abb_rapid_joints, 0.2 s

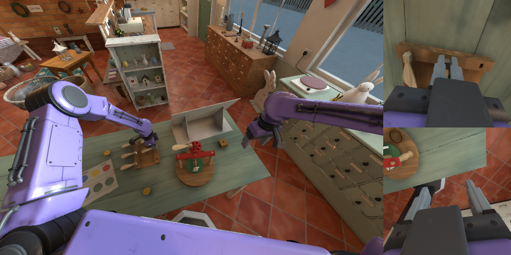R joints 142 45 38 118 -40 -79 55, 441 -210 1069, 0 0 -100, 32 -95 0, 70. L joints 115 24 11 94 -32 -29 -39, 499 294 825, 3 -7 -100, -91 -42 0, 11. Torso joints 820. Base. Camera 125 10 1530, 62 8 -78, 13 -99 0
T_ROB_R: MoveAbsJ [142.3,44.7,37.9,118.0,-39.6,-79.3,54.9], vmax, fine, tool0;
T_ROB_R: g_MoveTo 70.2;
T_ROB_L: MoveAbsJ [114.6,24.3,10.6,93.5,-32.0,-28.7,-39.4], vmax, fine, tool0;
T_ROB_L: g_MoveTo 10.8;
Set_torso [819.9];
Set_base [0.0,0.0,0.0];

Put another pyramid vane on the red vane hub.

T_ROB_R: MoveAbsJ [142.4,44.8,37.9,118.1,-39.7,-79.3,55.0], vmax, fine, tool0;
T_ROB_L: MoveAbsJ [117.8,24.6,10.1,95.6,-31.5,-30.0,-39.1], vmax, fine, tool0;
T_ROB_L: g_MoveTo 0.0;
